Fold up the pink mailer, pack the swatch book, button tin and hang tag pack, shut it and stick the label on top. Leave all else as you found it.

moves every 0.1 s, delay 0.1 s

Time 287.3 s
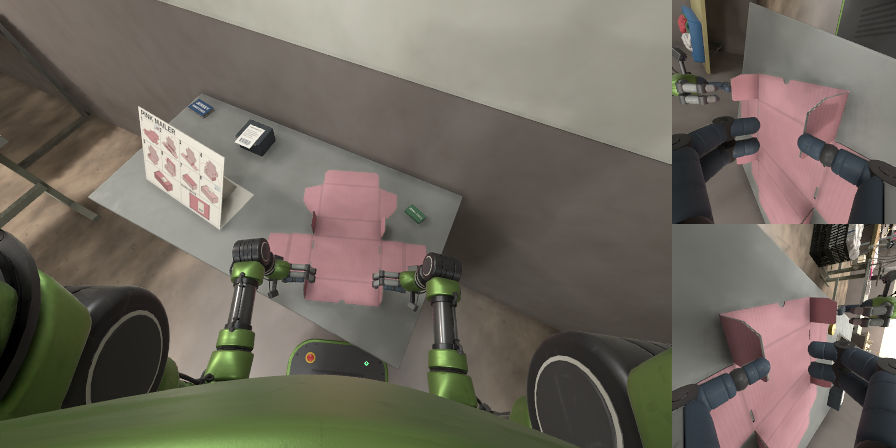C562 R534716312422563507437422505035t500478626i512531630m488531630e555650226 L480716317578563493438578506035t500521626i512469630m488469630e447650235

Rt500483506 Lt500517506
Rt500481506 Lt500519506
Rt500479507 Lt500521506
R495506501t500477507 L504506500t500523507
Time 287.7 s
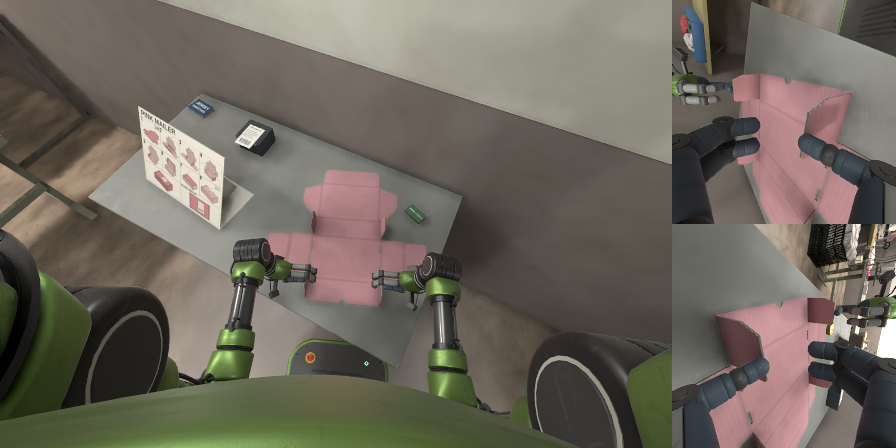C562 R533716312422562507438421505036t500477626i512531630m488531630e555650226 L480716317578562493438578506036t500522626i512469630m488469630e447650236

R485511503t500476507 L513510500t500525507
R474515504t500474506 L524515500t500527507
R464516506t500486502 L534516500t500519503
R462515505t500498500 L537515499t500505500
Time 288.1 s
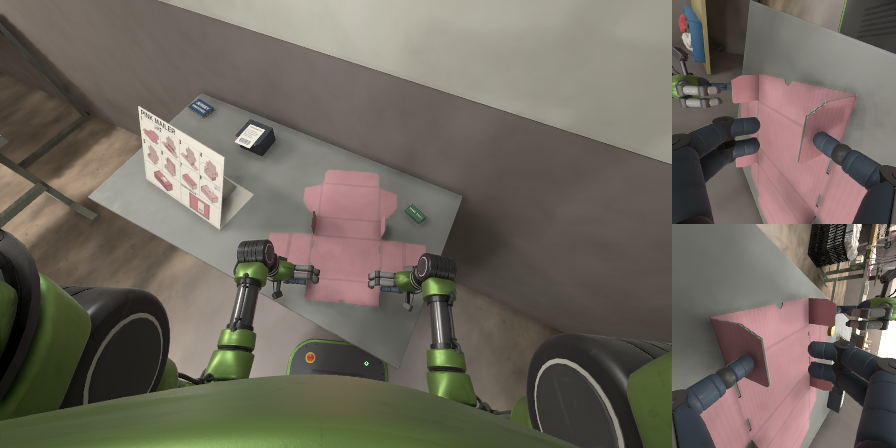C562 R530718312422562507438421506057t500457633i512531630m488531630e556650226 L483718316578562493438578505057t500543633i512469630m488469630e446650236

R465520502t500501499 L534520496t500501499
R472524501t500503498 L527524495t500498498
R481525500t500505498 L519525496t500496498
R488521500t500506498 L512521498t500495497
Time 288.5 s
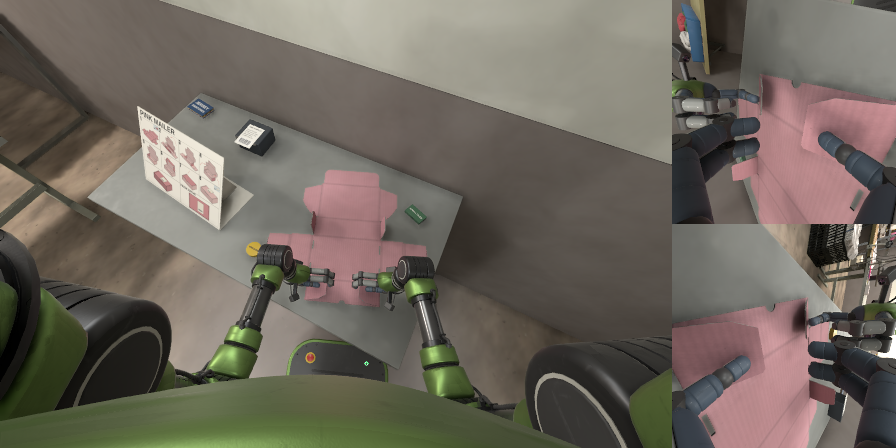C562 R518724313422562507439421506056t500458632i512531630m488531630e558651228 L494724315578562493438579506057t500543633i512469630m488469630e444651238

R493513500t500506498 L507514499t500495498
R497502500t500504499 L502501498t500496499
R500485503t500502500 L500483495
R505468510500500500500 L495466488t500499501
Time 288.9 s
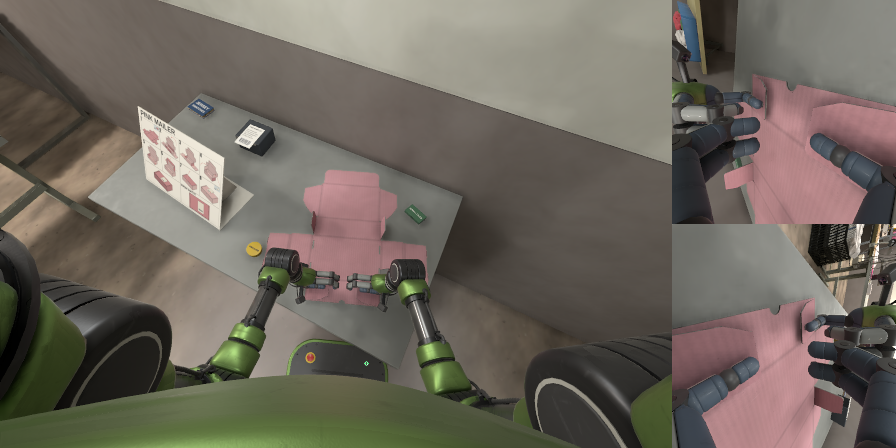C562 R515729314422562507438421506046t500468628i512531630m488531630e559651231 L497729315578562493438578506048t500534629i512469630m488469630e444651240

R512456522500500498500 L487455475500500501500
R507456529503497497500t500500501 L488458463501500500500
R484466529511490495500 L505474457503500496500t500499500
R459480523520482494500 L510491462504500494500
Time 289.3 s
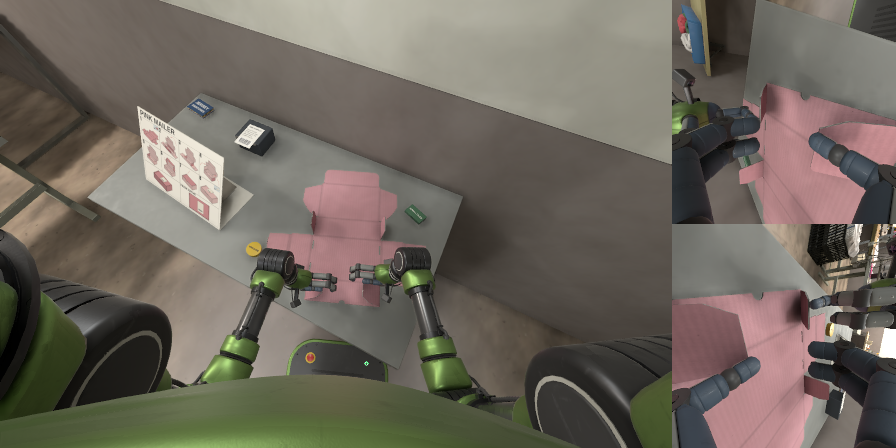C562 R518718319423563507437422505045t500468629i512531630m488531630e558651232 L495717309578563493438578506047t500533629i512469630m488469630e441649230

R443494517527477492500 L489504474501500499500
R442505517530475491500 L466512488498500504500
R455515522532475488500 L463521499497500506500
R471523530533476486500 L475525504
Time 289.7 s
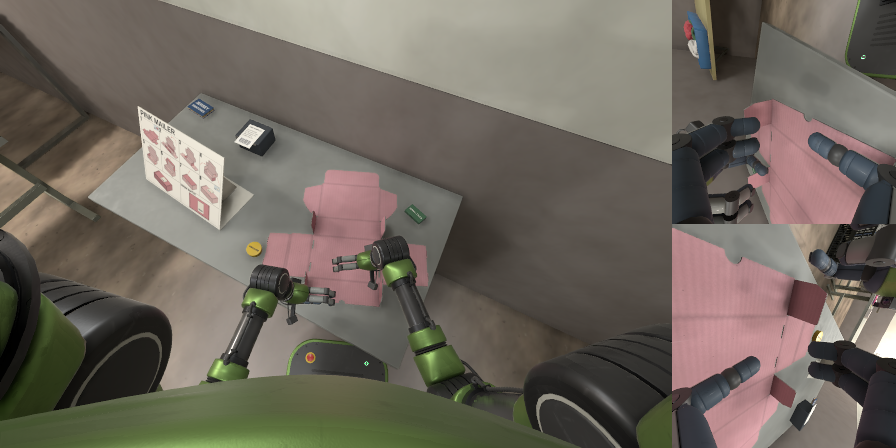C562 R503714327427568507434431471046t500468630i512531630m488531630e559652237 L492716299579561495439579507046t500532629i512469630m488469630e439646220

R486529537534478483500 L488519505
R494532540533479483500
R496533536531480483500
R495533528526483486500
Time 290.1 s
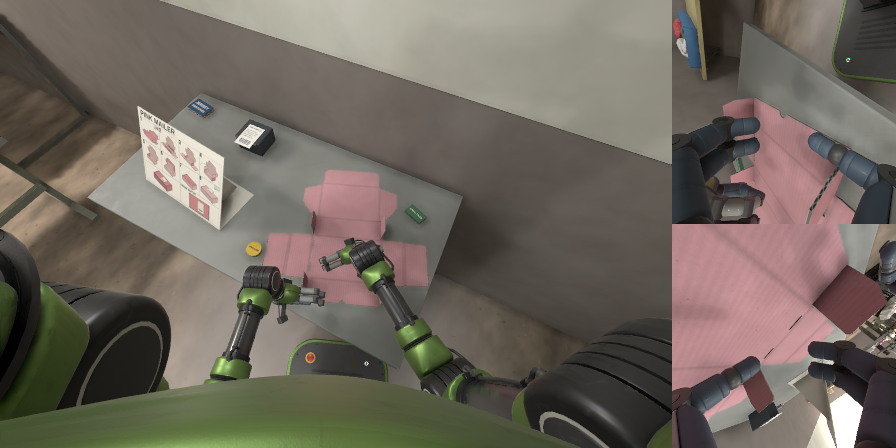C562 R496723338437576515437461433046t500468630i512531630m488531630e557652243 L486723300577564493436577506046t500532629i512469630m488469630e443647222

R492534516517488491500
R493533507
R495528502504498498500
R498520500
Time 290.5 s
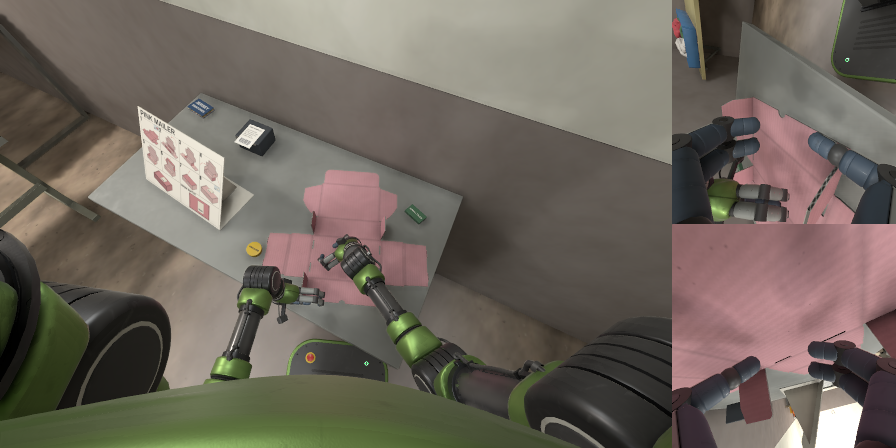C562 R494734346443579523445485418046t500468630i512531630m488531630e553651249 L486723301576564493436577506046t500532629i512469630m488469630e443647222

R500512499501500500500
hold
Rt500497502
Ri500500501
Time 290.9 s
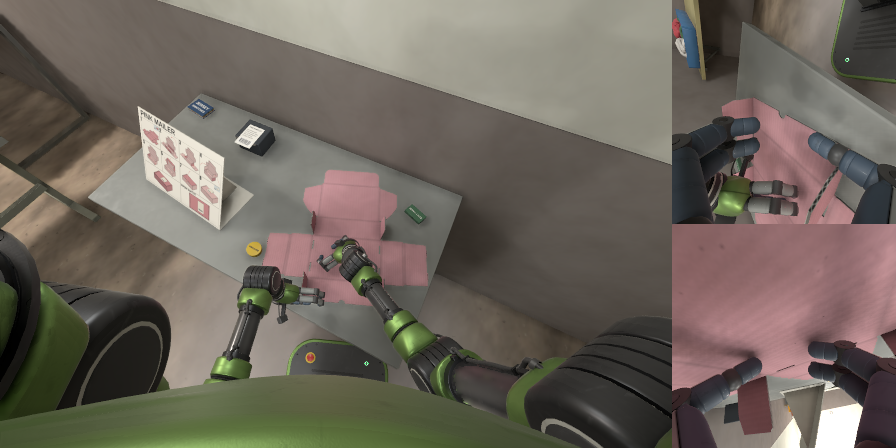C562 R493737347443578526446488417044t500470628i512531630m488531630e552651252 L486723301576564494436577506046t500532629i512469630m488469630e443647223

Rt500496503
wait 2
Rt500495504
L500500501
Rt500494505
hold
Ri500501502
Rt500493504i500501501
R500510497t500493504i500501501
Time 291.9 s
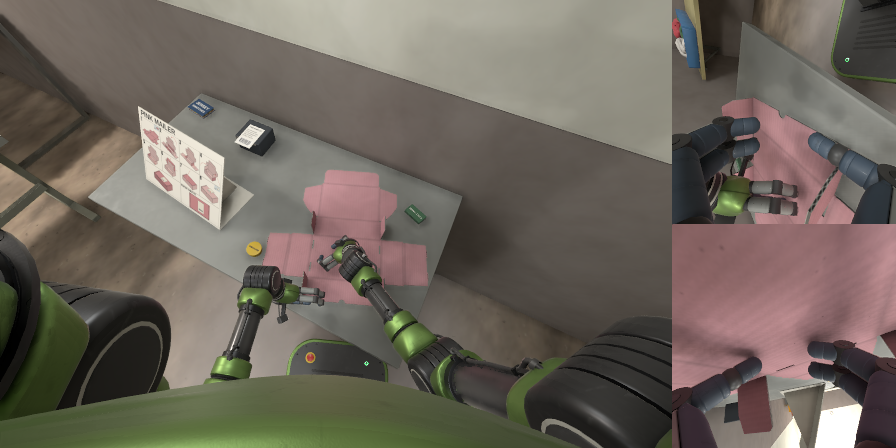C562 R493737347444579526445489417044t500470629i512530631m488531630e552651252 L486723301576564494436577506046t500532629i512469630m488469630e443647223

Rt500492504 L500500501
L499499506
L498496513
Rt500492505i500502501 L498491518
Rt500491505 L500486520
L501481523
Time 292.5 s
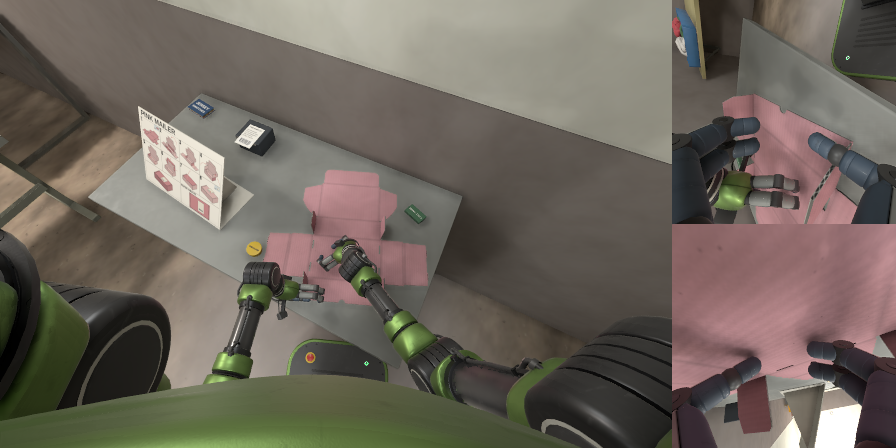C562 R493737347444579526445489417044t500469629i512530631m488531630e552651252 L485722304576564494436577506046t500532629i512469630m488469630e444648225

Ri500502501 L502478528
Rt500491504 L503478535
Ri500500499 L504481541
L504486546
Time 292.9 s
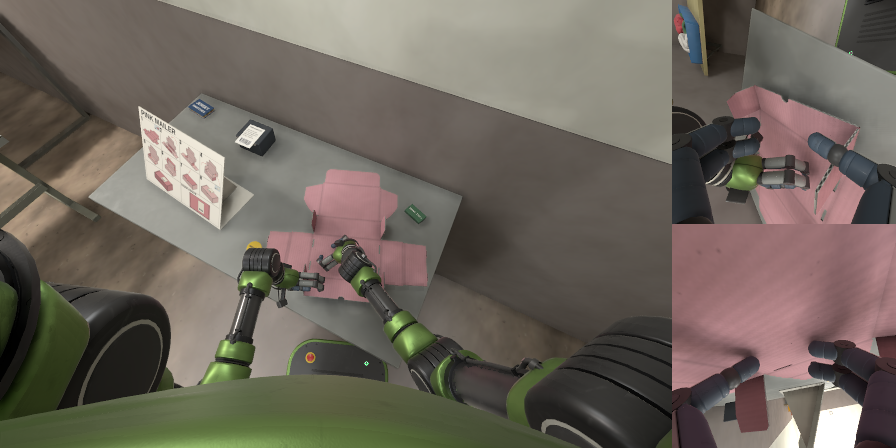C562 R493736348444578527446489417047t500467630i512532632m488531630e552651252 L486716312576564494436577505046t500532629i512469630m488469630e445649231

Ri500499499 L505493548t500501501
Rt500494503 L505500547
Rt500495503 L505506543t500503502
L504509535t500505502
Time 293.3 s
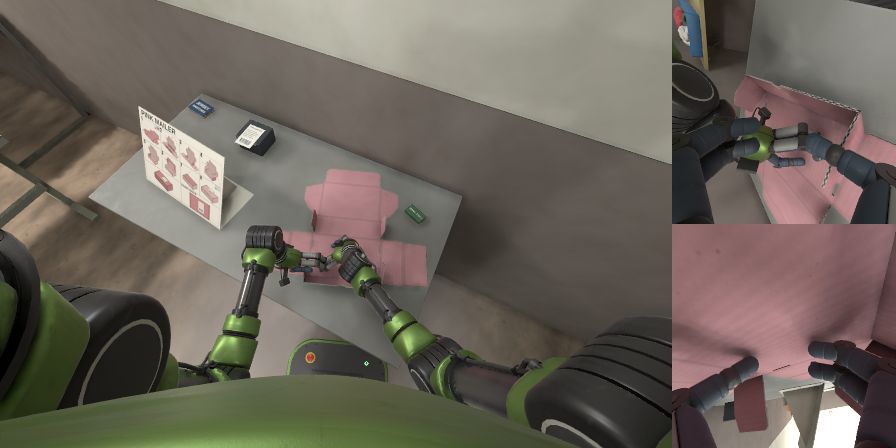C562 R492737348444578527446490417047t500466630i512531631m488531630e552651252 L487712326576565494435576505043t500529628i512469630m488469630e446651244

L503508525
Rt500495503 L506496518t500506502
L509480515
L502471516500501500500t500504501
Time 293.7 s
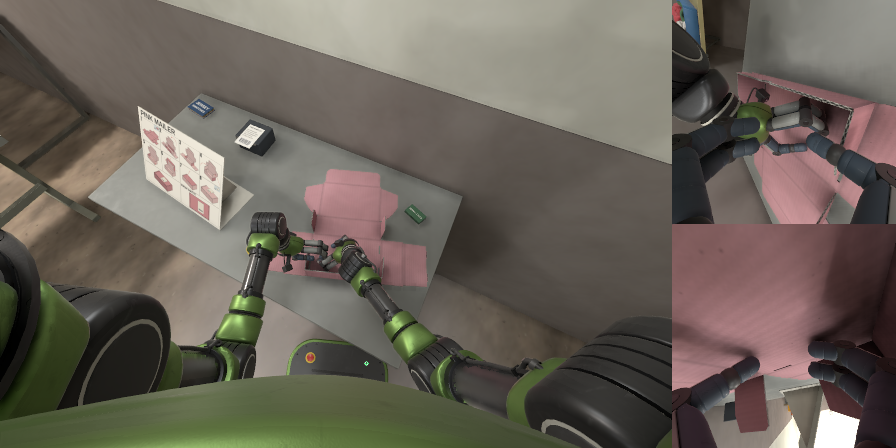C562 R492737347444578527446490417046t500468630i512531631m488531630e552651252 L488713335576565493435576506045t500531630i512469630m488469630e447652253

L487471517500501502500
Rt500495503 L463480519500500503500t500500499
L443490519500500504500t500498499
L430500520500500505500t500497499
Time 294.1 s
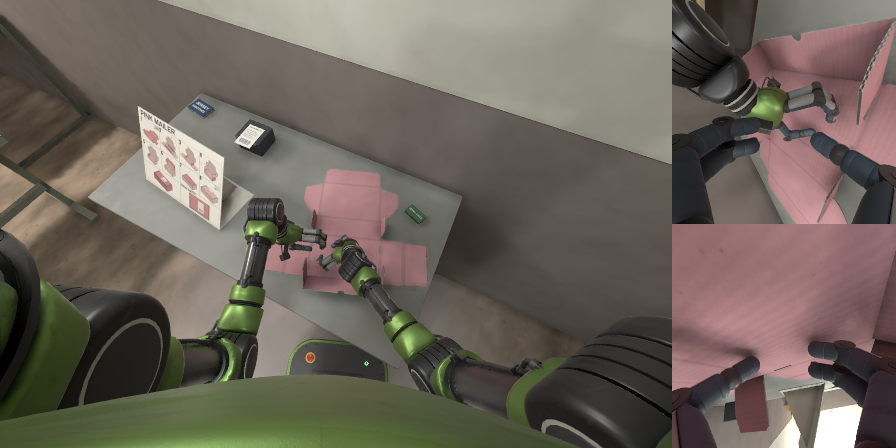C562 R492737347444578527446489417046t500468630i512531631m488531630e552651252 L485704340575566493434575506049t500535630i512469630m488469630e447652257

Rt500495502 L425508521501500506500
L429520524501500505500
L435531528500500505500
Rt500495503 L445544533
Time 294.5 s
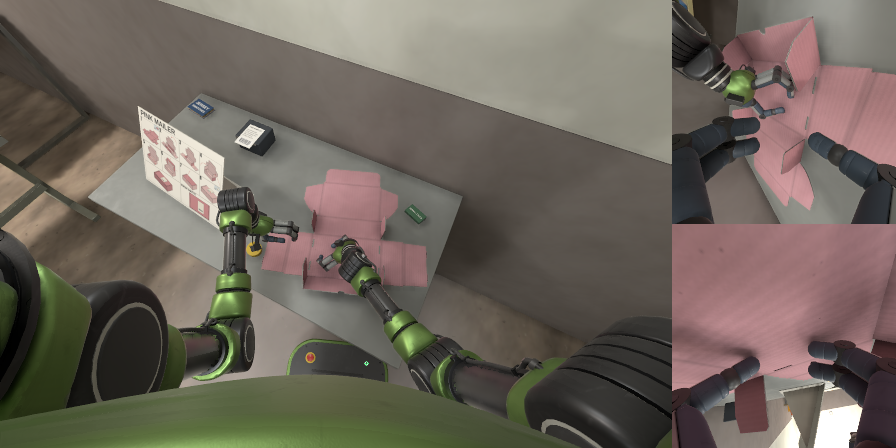C562 R493737347444578527446489417046t500468629i512531631m488531630e552651252 L462706347571570494431572506046t500532629i512469630m488469630e446651264

L454552536
L465552533
L473545528
L483531518
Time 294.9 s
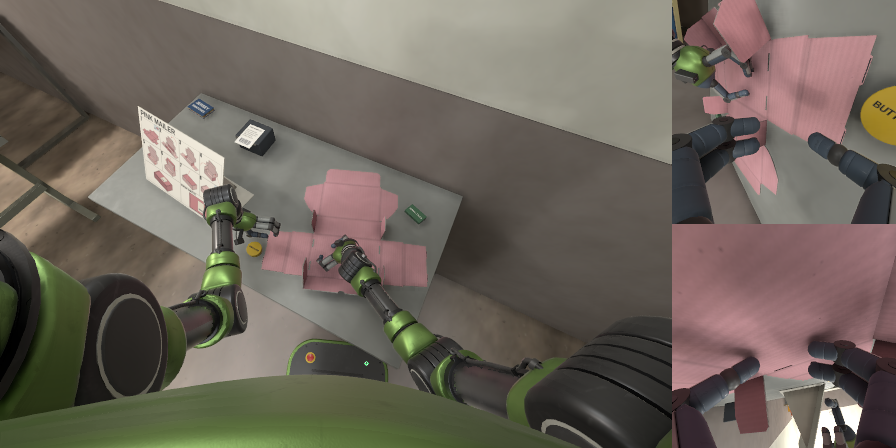C562 R493737347444578527446489417046t500468629i512531631m488531630e552651251 L444723359570571493429570506046t500532629i512469630m488469630e438646284

hold
Rt500495504 L497506503
L500501501501500501500
hold
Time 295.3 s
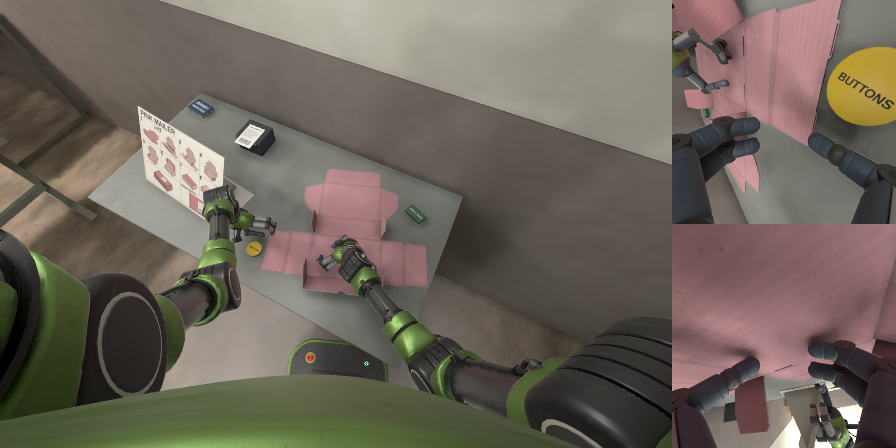C562 R493737347444579527446489417046t500468629i512531631m488531630e552651251 L441729363570572493429570506046t500532629i512469630m488469630e437644289

hold
R502511495498500500500 L502504508500501500500
R501511495500500499500 L503508516
R502511495502500499500 L503512516500502500500
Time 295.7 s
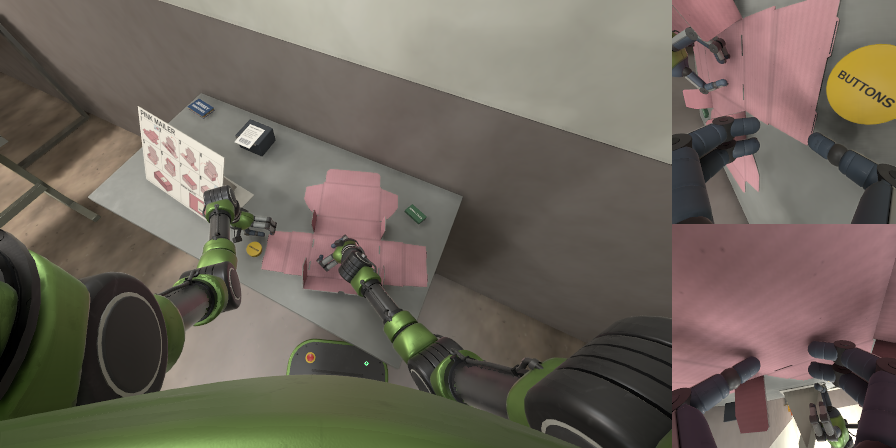C562 R493737347444578527446490417046t500468629i512531631m488531630e552651251 L441730364569572494428570507046t500532629i512469630m488469630e437643290

R502511496502500499500 L503514510
R502511496501500499500 L506511503
Rt500497502 L509506500
Rt500502499i500499501m500498500 L511502499
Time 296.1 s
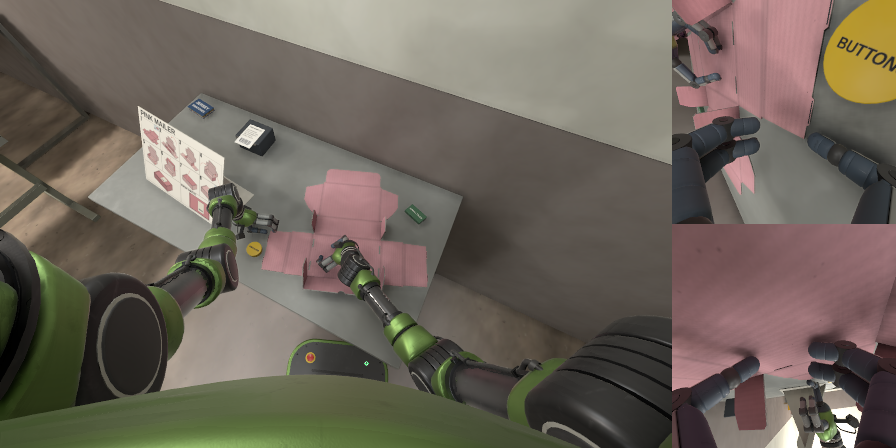C562 R493737347445578530445494417047t500467630i512531629m488531630e552651250 L442733368569572492429570508045t500531629i512469630m488469630e435639298

Rt500505498i500497501m500496499 L511501498t500502501
Rt500506498 L509499498t500503501
Rt500505498 L507497498t500503502
Rm500500501 L506492498t500503502
